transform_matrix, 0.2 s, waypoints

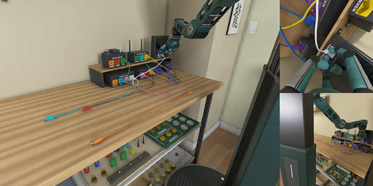R 482 -471 148, 65 -26 -72, 66 -27 70, 25, tips 0 29 106, 14 8 152, -14 8 153. Base. Camera 137 683 370, 38 -82 -42, -90 -43 1
matrix: 0.377 0.663 0.647 0.482 0.926 -0.269 -0.264 -0.471 -0.001 0.699 -0.715 0.148; gripper: 0.025; thumb: 0.000 0.029 0.106; index: 0.014 0.008 0.152; middle: -0.014 0.008 0.153
base: 0.000 0.000 0.000

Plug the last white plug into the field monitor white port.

matrix: 0.385 0.652 0.653 0.471 0.923 -0.271 -0.273 -0.464 -0.001 0.708 -0.706 0.140; index: 0.014 0.009 0.152; middle: -0.015 0.008 0.153
base: 0.000 0.000 0.001
